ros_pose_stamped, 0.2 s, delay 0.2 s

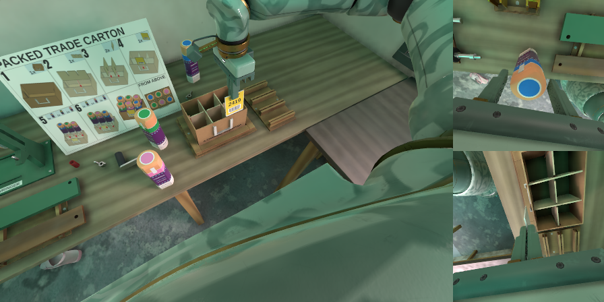R 445 -231 203, -5 -2 -100, 100 1 -5, 1. L 408 621 148, -1 0 -100, -13 -99 0, 68. Base. Camera 114 -30 585, 42 -23 -88, -48 -88 0
right_pose: {position: {x: 0.4453, y: -0.2306, z: 0.2033}, orientation: {x: -0.704, y: -0.710, z: 0.024, w: 0.010}}
right_gripper: {position: 0.0009}
left_pose: {position: {x: 0.4081, y: 0.6215, z: 0.1485}, orientation: {x: -0.998, y: 0.066, z: 0.005, w: 0.001}}
left_gripper: {position: 0.0680}
base: {forward: 0.0000, left: 0.0000, turn_left: 0.000}

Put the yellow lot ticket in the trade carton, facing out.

right_pose: {position: {x: 0.4506, y: -0.1941, z: 0.1895}, orientation: {x: -0.701, y: -0.713, z: 0.020, w: 0.012}}
right_gripper: {position: 0.0000}
left_pose: {position: {x: 0.4079, y: 0.6212, z: 0.1485}, orientation: {x: -0.998, y: 0.066, z: 0.005, w: 0.001}}
base: {forward: 0.0000, left: 0.0001, turn_left: 0.000}
